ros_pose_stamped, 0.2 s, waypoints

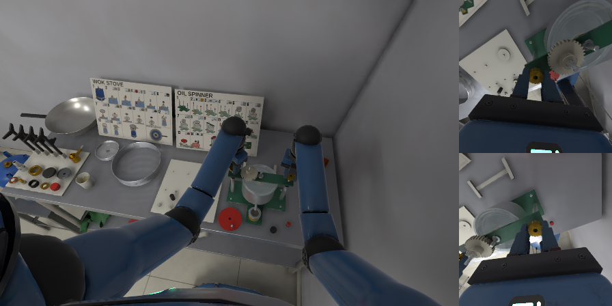R 562 -141 214, 0 0 -100, -23 -97 0, 27. L 561 79 212, 0 0 -100, -62 -78 0, 27. Base. Camera 102 13 951, 58 10 -81, 17 -98 0
right_pose: {position: {x: 0.5623, y: -0.1407, z: 0.2138}, orientation: {x: 0.993, y: -0.118, z: 0.002, w: 0.002}}
right_gripper: {position: 0.0269}
left_pose: {position: {x: 0.5615, y: 0.0793, z: 0.2118}, orientation: {x: -0.944, y: 0.329, z: 0.001, w: 0.000}}
left_gripper: {position: 0.0269}
base: {forward: 0.0000, left: 0.0000, turn_left: 0.000}

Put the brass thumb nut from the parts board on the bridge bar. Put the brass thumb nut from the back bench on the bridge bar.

right_pose: {position: {x: 0.5616, y: -0.1409, z: 0.2104}, orientation: {x: 0.992, y: -0.123, z: 0.001, w: 0.002}}
right_gripper: {position: 0.0004}
left_pose: {position: {x: 0.5617, y: 0.0793, z: 0.2084}, orientation: {x: -0.944, y: 0.331, z: 0.001, w: 0.001}}
left_gripper: {position: 0.0000}
